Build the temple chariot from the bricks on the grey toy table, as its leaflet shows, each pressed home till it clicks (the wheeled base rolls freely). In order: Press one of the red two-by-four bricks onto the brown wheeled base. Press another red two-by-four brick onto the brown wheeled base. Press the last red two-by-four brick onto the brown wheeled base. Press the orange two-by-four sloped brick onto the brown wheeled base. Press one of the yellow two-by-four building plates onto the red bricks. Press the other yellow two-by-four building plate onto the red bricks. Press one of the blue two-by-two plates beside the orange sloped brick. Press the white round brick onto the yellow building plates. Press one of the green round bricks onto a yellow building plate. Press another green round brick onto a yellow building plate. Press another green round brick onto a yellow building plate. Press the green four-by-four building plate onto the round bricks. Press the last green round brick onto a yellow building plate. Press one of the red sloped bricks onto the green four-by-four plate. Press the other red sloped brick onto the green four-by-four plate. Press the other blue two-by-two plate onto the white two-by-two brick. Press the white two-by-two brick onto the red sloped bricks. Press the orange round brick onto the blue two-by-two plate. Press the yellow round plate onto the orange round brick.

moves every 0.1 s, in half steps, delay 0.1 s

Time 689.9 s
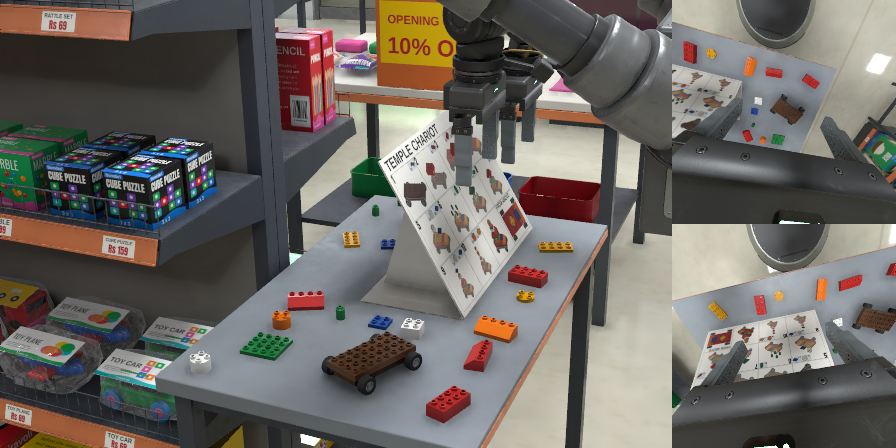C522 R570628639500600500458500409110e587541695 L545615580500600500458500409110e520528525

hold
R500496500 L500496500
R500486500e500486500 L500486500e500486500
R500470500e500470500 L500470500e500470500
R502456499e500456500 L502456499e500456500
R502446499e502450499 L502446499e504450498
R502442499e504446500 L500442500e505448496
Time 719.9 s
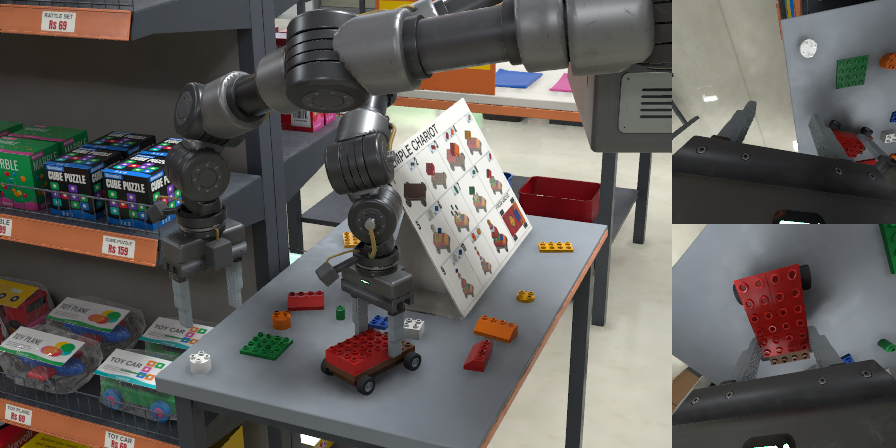C522 R509686586499600500433500574062e515584637 L449662569500600500575500567074e496564537

R502498500
hold
hold
hold
R500474500
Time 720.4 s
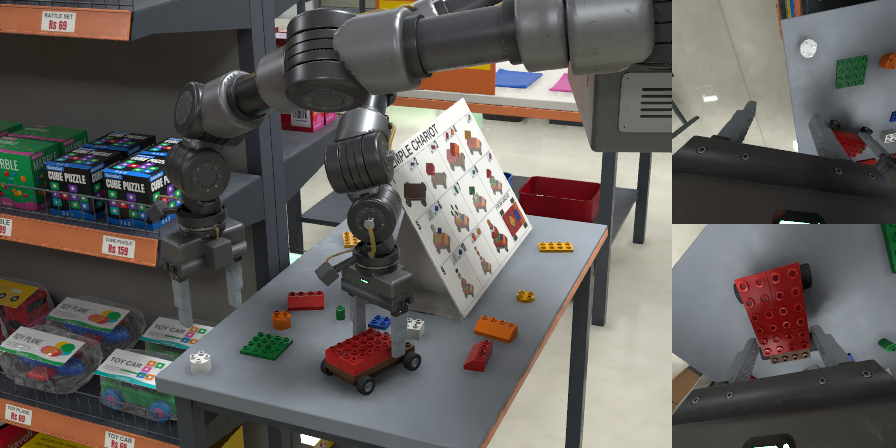C522 R510686586500600500433500574074e515584637 L449662569500600500575500567074e496564537

R507448503500498500509
R533440517500494500500e484458527
R566456530500492500500
R592478544502490500500
R603498546500488500500
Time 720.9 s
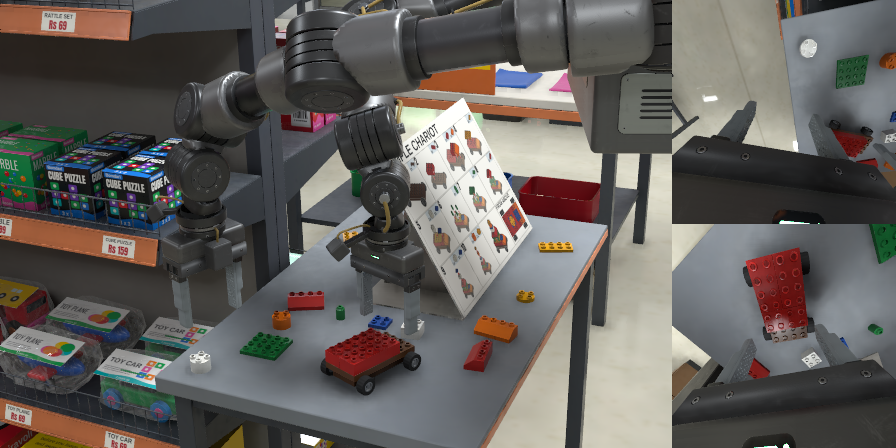C522 R516676589500600500431500572083e512577642 L449662569500600500575500567074e496564537

R607510552500486498500
R607512550500488498500
R607512548502488500500
R607516548502488500500
R592520542500488500500
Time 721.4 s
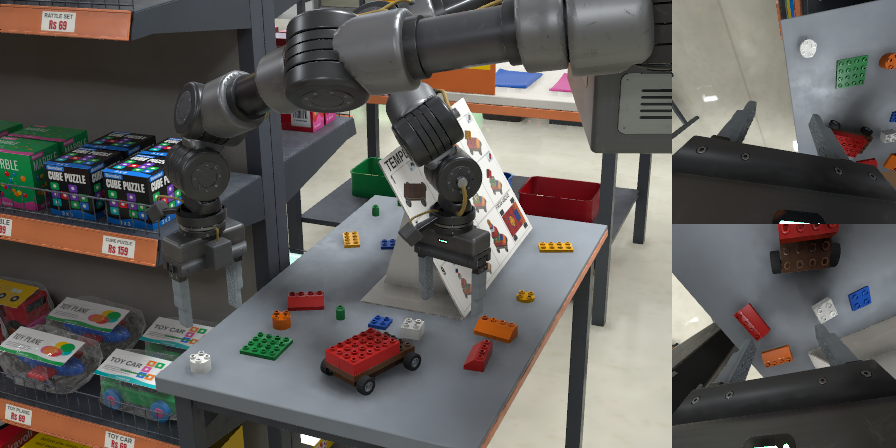C522 R542677601500600500424500565083e515583650 L449662569500600500575500567074e496564537

R574528535500488498500
R548534523500490498500
R527536514502492500500
R511524504
hold
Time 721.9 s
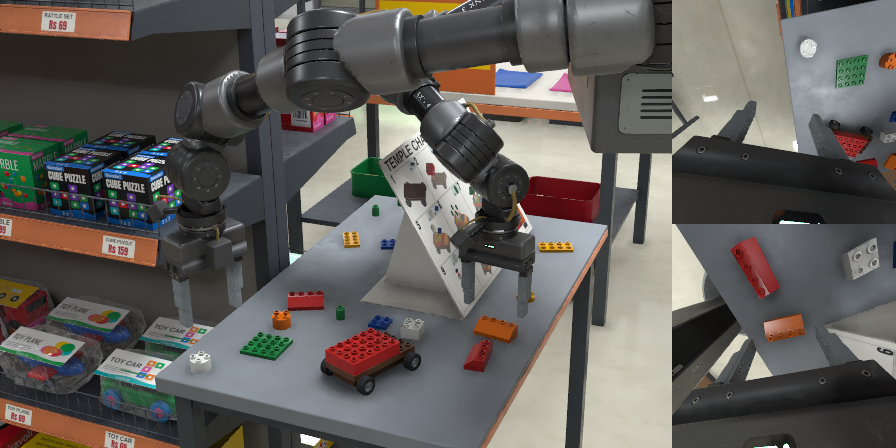C522 R558684609500600500418500557083e521594653 L449662569500600500575500567074e496564537

hold
hold
hold
R501518504
R501536508500502500500
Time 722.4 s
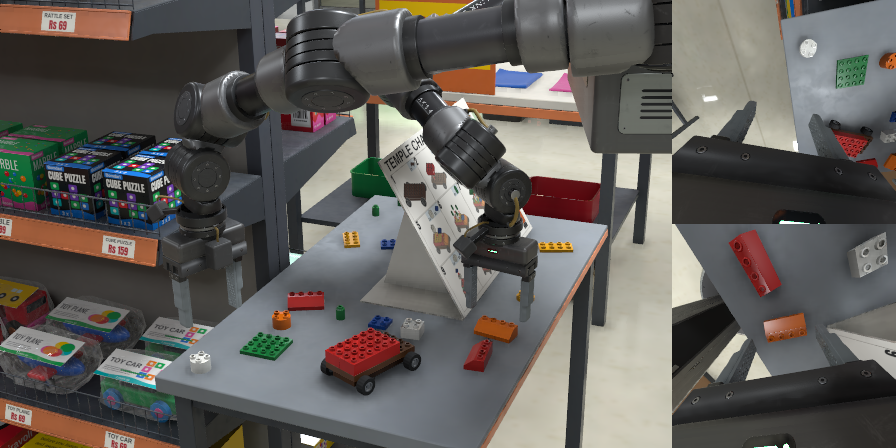C522 R559686609500600500418500557083e521595653 L449662569500600500575500567074e496564537

R501544508e532538533
R501534504498502500460e531534531
R502522502498500500460e522522521
R502512500500500500460e509512509
R500504498500500500460e502504502
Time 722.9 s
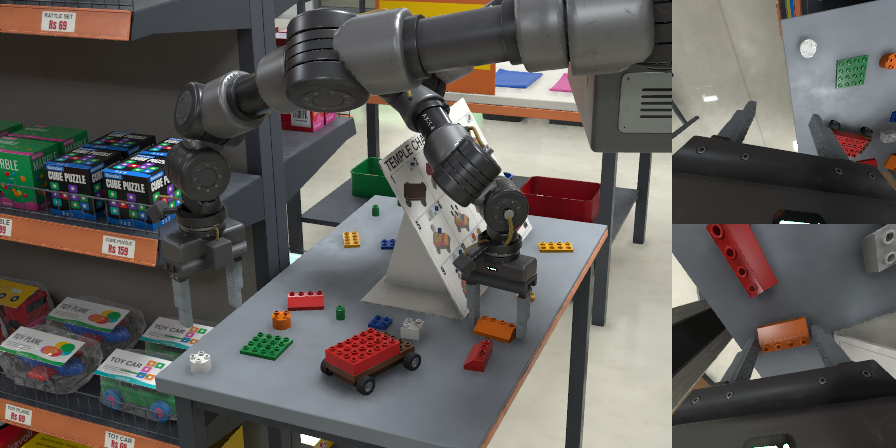C522 R559694610500600500418500558066e527602659 L449662569500600500575500567074e496564537

R500500498500500500460
R500502500500500500490
R500502500500500500490
R500502502500500500490
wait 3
R500472500
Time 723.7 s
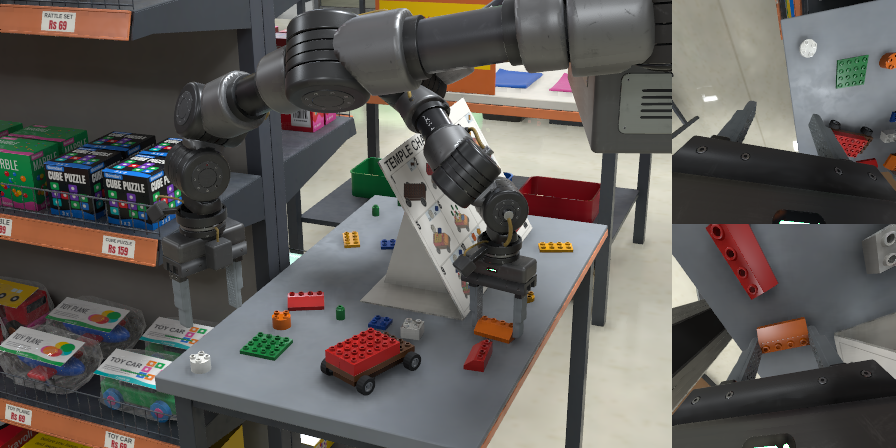C522 R559694610500600500418500558062e527602659 L449662569500600500575500567074e496564537

R500446500500504500500
R489438496500526500500
R480452491502548500500
R471462486502564500500e475466486
R469474485500566500500e473456480
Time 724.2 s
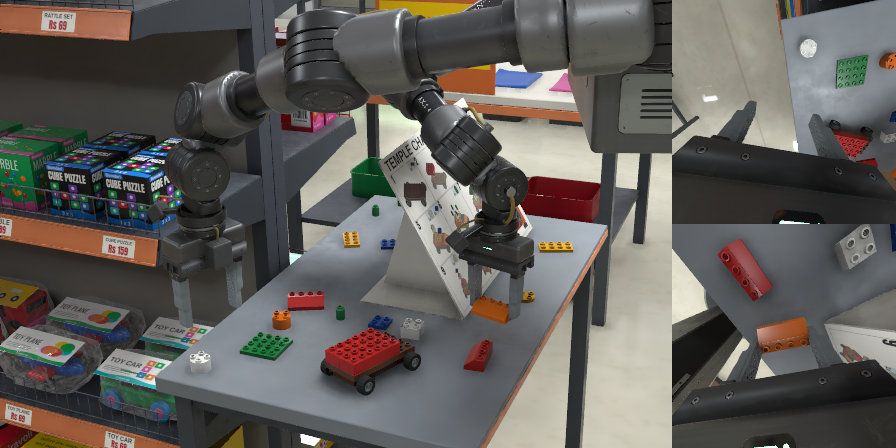C522 R558685609500600500425500566062e523596657 L449662569500600500575500567074e496564537

R465482485500568500500e475460486
R463488486500568500500e485472492
R461490484500570500500
R461492484500570500500
R461492484500570500500
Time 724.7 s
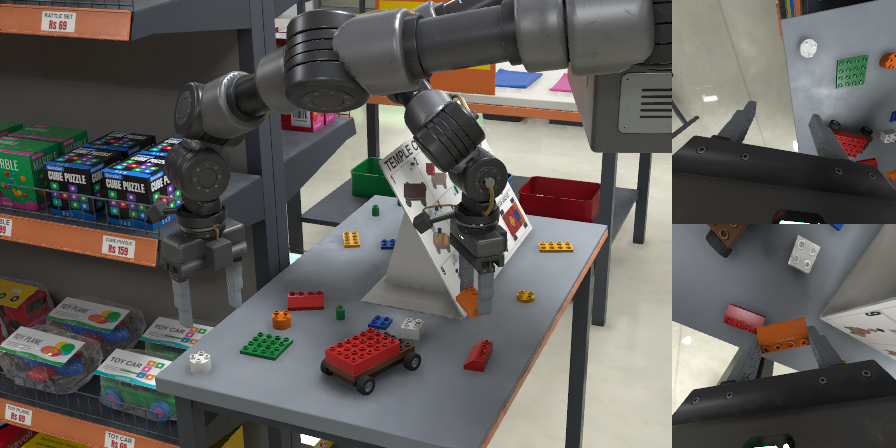C522 R548679605500600500480500598062e518588654 L449662569500600500575500567074e496564537

R461492484500570500500e493488497
R459492482500568500500e486472486
R461492482500568500500e486472486
R461490482500568500500e491480491
R463492484500568500500
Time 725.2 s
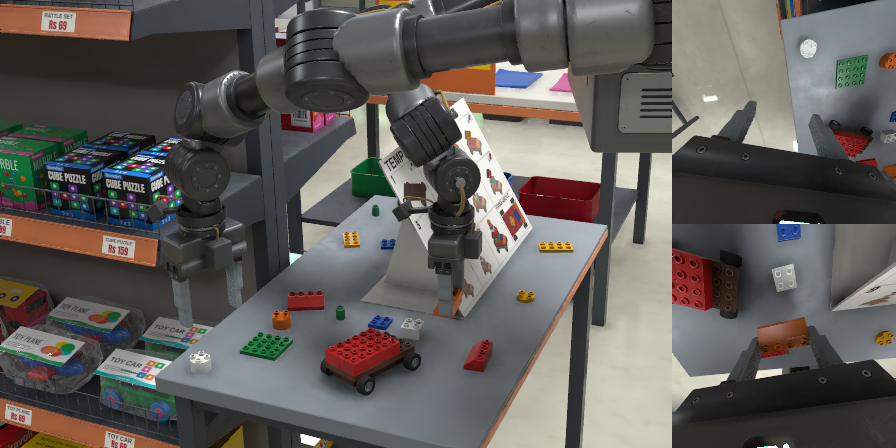C522 R538677601500600500540500592062e516584652 L449661569500600500575500567074e496564537

R461492484500568502500
R461494484500570502500
R463492484500570500500e492484489
R463492484500568500500e490478485
R465494485500568500500e492482487
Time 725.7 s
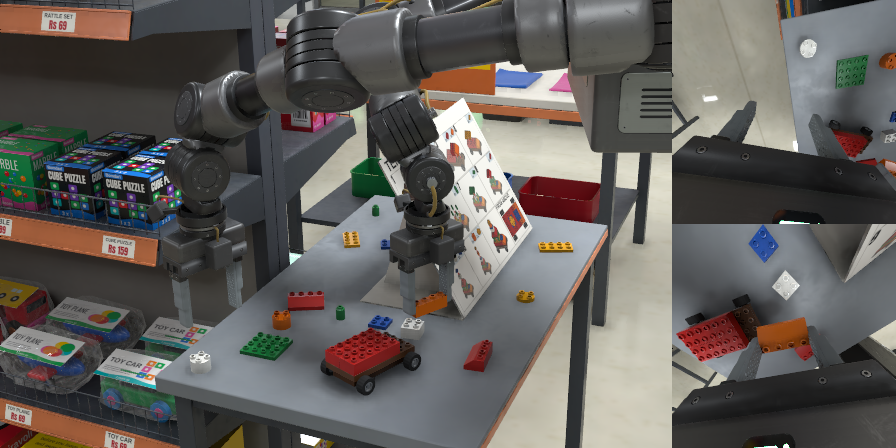C522 R528675597500600500585500553062e515582651 L449662569500600500575500567074e496564537

R470496487500568500500
R474498490500570500500
R476500492500570500500e499498492
R478502491500570502500e494490489
R478502489500568502500e496496490
